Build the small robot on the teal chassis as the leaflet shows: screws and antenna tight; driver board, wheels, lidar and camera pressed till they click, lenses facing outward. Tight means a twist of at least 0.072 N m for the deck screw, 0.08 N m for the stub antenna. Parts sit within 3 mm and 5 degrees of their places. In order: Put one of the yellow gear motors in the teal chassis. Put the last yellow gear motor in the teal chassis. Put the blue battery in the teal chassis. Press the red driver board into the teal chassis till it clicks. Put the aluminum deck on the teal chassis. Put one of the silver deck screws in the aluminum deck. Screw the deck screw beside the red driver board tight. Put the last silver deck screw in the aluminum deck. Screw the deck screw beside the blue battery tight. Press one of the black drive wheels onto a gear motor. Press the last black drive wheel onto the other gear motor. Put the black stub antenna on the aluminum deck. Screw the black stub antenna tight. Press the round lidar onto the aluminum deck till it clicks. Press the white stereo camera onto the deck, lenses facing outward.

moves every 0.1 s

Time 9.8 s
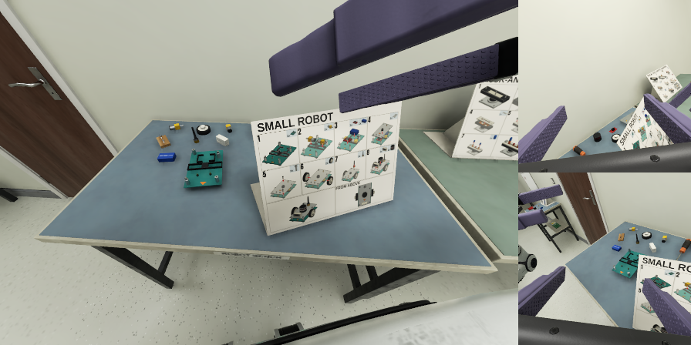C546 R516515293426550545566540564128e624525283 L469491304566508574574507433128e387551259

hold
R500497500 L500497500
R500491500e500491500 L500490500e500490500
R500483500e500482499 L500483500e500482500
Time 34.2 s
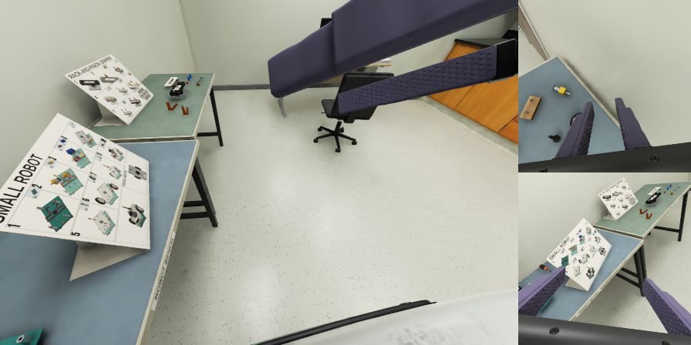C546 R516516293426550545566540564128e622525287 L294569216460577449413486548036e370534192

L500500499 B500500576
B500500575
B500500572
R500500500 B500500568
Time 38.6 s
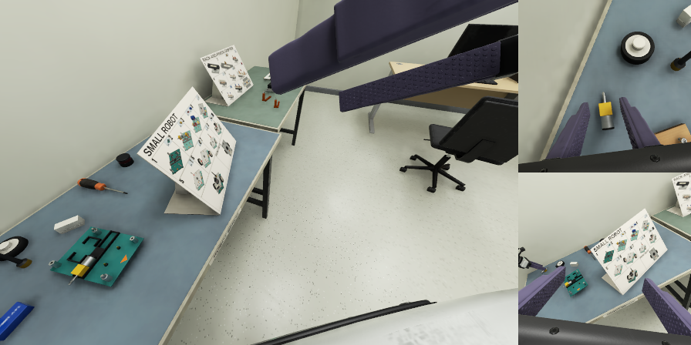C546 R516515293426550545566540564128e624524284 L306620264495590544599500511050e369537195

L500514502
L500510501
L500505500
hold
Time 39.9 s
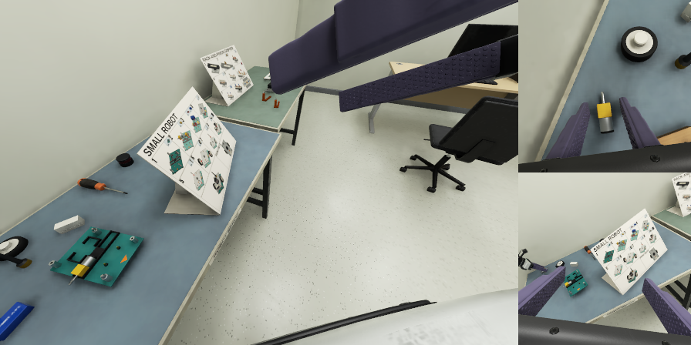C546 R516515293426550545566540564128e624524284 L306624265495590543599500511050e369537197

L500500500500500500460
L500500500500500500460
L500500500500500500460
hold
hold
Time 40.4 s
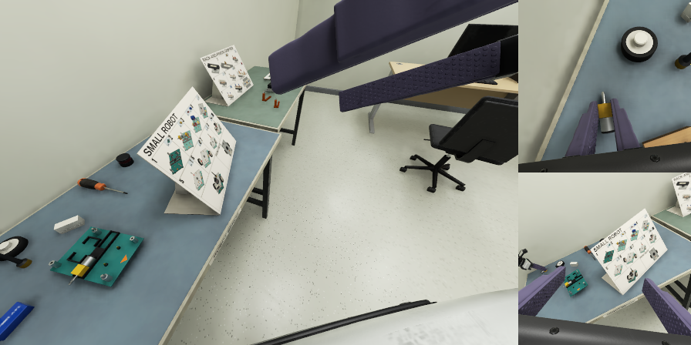C546 R516515293426550545566540564128e624524284 L306624265495590543599500511021e369537197

L500495501
L501485503500501500500
L505476512
L512472523500502500500
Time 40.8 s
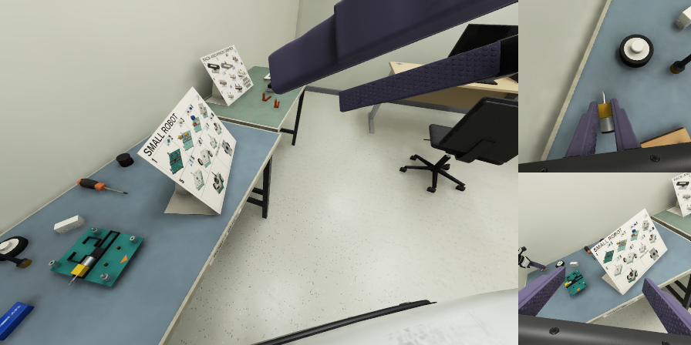C546 R516515293426550545566540564128e624524284 L307618267495590543599500510021e369537196

L520472534500503500500
L528474541500504500500
L535477543500505500500
L541480541500505500500
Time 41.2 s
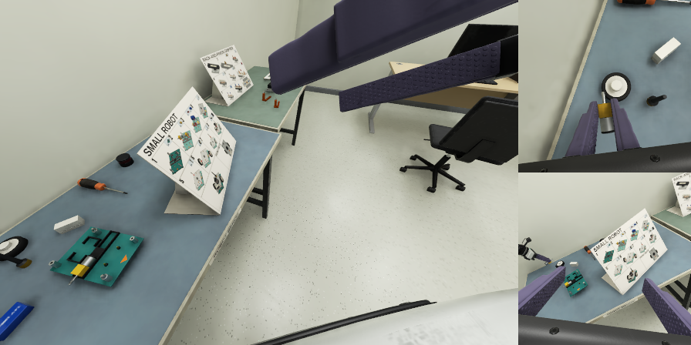C546 R516515293426550545566540563128e624524284 L316608281497590543600500506021e369536198

L545484537500505499500
L549487534500506499500
L552490530500506500500
L555492525500506500500
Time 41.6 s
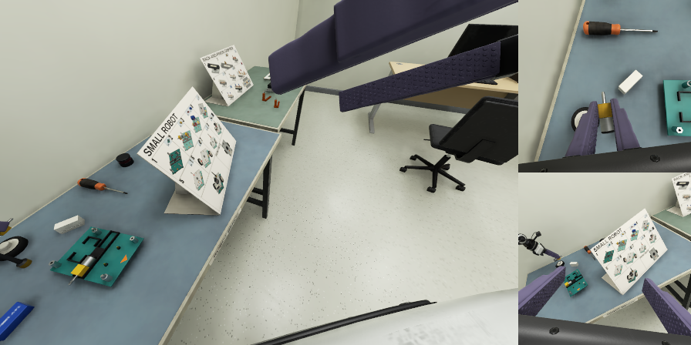C546 R516515293426550545566540563128e624524284 L339601299501590543600501497021e368535201

L557495520500506499500
L559498515500506499500
L560502509501505499500
L561505504501505499500
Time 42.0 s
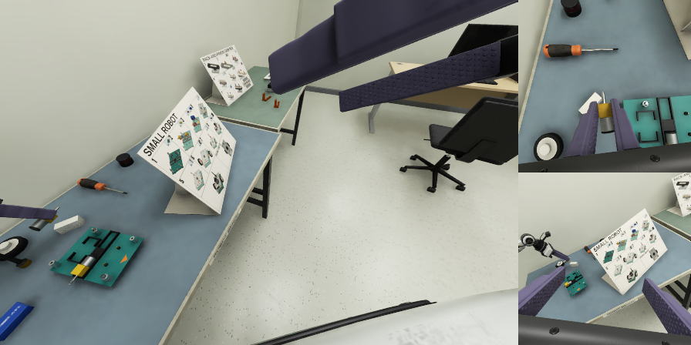C546 R516515293426550545566540563128e624524284 L362600306504590543599501489021e368535203

L560510498500505499500
L558516493500504499500
L548521491500503499500
L532525490
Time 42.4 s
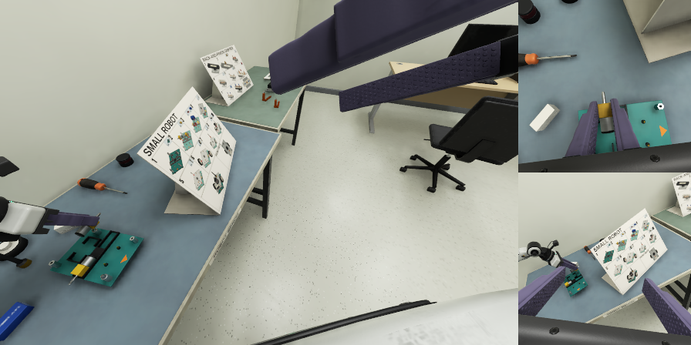C546 R516515293426550545566540563128e624524284 L387605305507590543599500483021e368536203

L518522493
L507515497500501500500
L501509499
L499506500
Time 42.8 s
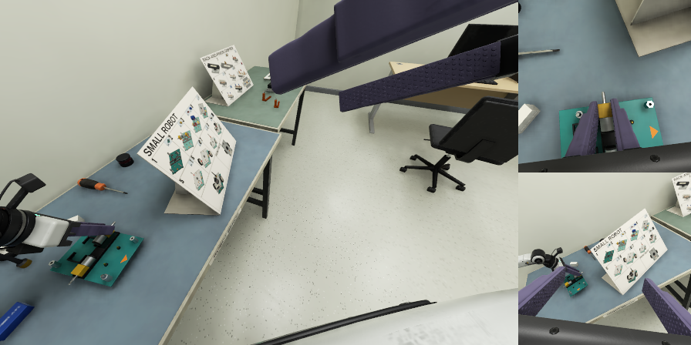C546 R516515293426550545566540564128e624524284 L394614303508590543598500482021e368537204

Re500500499 L499504500e500497502
hold
hold
hold
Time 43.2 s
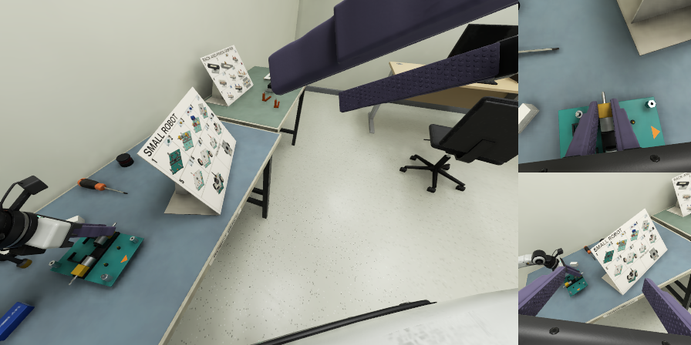C546 R516515293426550545566540564128e624524284 L394615303508590543598500482021e368536204

hold
L500500500
L500502499500499500500
L500503499
L500503499
L500504500
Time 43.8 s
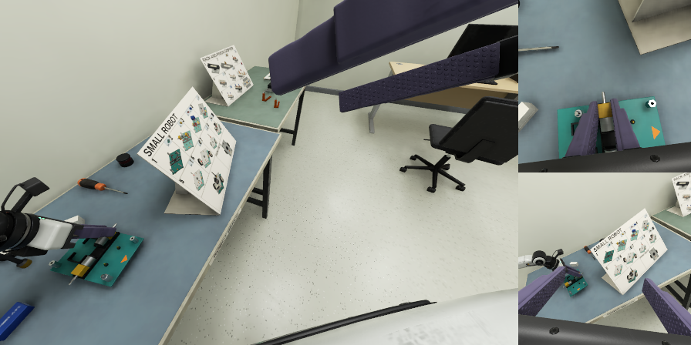C546 R516515293426550545566540563128e624524284 L394616303507590543598500482021e368536204

L500505500
L501505500
L500508499
L500500500
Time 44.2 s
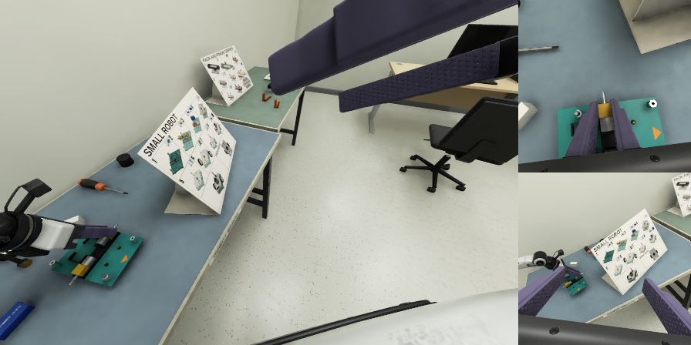C546 R516515293426549545566540564128e624524284 L394617303507590544598501483021e368536205

hold
L500500501
hold
hold
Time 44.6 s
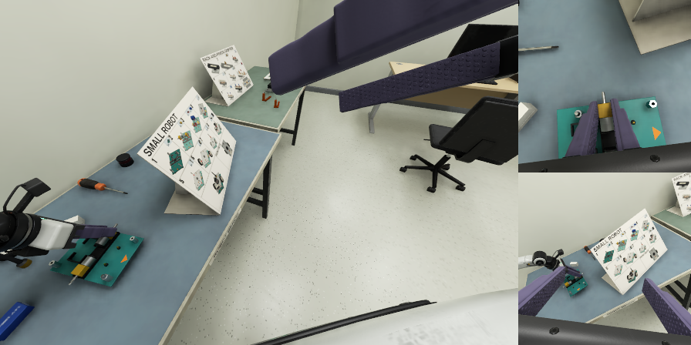C546 R516515293426550545566540564128e624524284 L394617303507590543598500483021e368536205

hold
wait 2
L501500499
hold
L500501500
